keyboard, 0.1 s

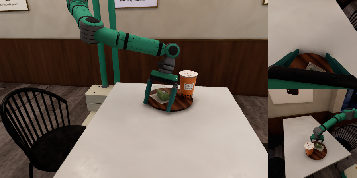R 98 477 797, -26 91 -32, -77 0 64, 122. Camera 1249, -1 43 90, 100 3 0

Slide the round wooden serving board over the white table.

> a1 r1 s1 x1
